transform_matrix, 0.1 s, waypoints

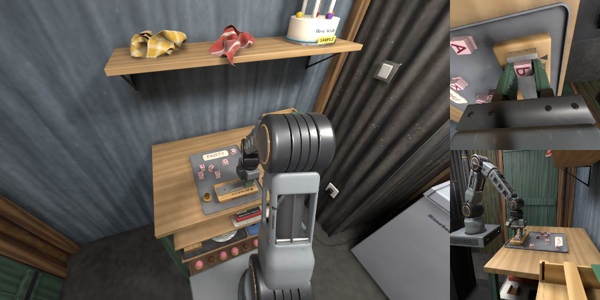R 425 -111 920, 1 0 -100, -100 3 -1, 29. Base. Camera 18 138 1523, 69 -25 -67, -34 -94 0
matrix: -0.032 -0.999 0.006 0.425 -0.999 0.032 0.002 -0.111 -0.002 -0.006 -1.000 0.920; gripper: 0.029
base: 0.000 0.000 0.000

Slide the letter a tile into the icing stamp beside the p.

matrix: -0.024 -1.000 0.007 0.433 -1.000 0.024 0.002 -0.116 -0.002 -0.007 -1.000 0.938; gripper: 0.038
base: 0.001 0.000 0.000
